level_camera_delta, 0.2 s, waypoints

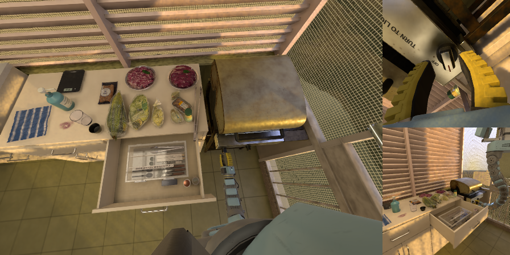R 238 912 153, -7 1 100, -50 86 -4, 39. Base. Camera 1618, 0 93 36, 100 0 0

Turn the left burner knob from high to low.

R499501517499500500497 B500500500
